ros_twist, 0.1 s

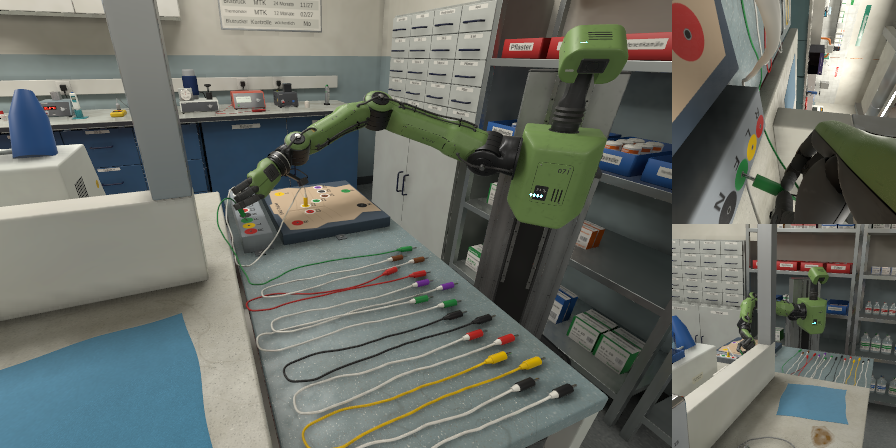R 591 -656 86, 53 -66 -53, 81 58 10, 0, tips 17 37 107, 19 53 108, 6 45 63, -10 43 56. Base. Camera 1121 -80 411, -78 -43 -45, -49 87 1

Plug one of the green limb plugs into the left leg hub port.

twist: {linear: {x: -0.001, y: 0.003, z: -0.009}, angular: {x: 0.00, y: 0.00, z: 0.00}}
gripper: {position: 0.000}
thumb: {thumb_x: 0.000, thumb_y: 0.000, thumb_z: 0.000}
index: {index_x: 0.000, index_y: 0.000, index_z: 0.000}
middle: {middle_x: 0.000, middle_y: 0.000, middle_z: 0.000}
ring: {ring_x: 0.000, ring_y: 0.000, ring_z: 0.000}
cmd_vel: {linear: {x: 0.000, y: 0.000}, angular: {z: 0.00}}
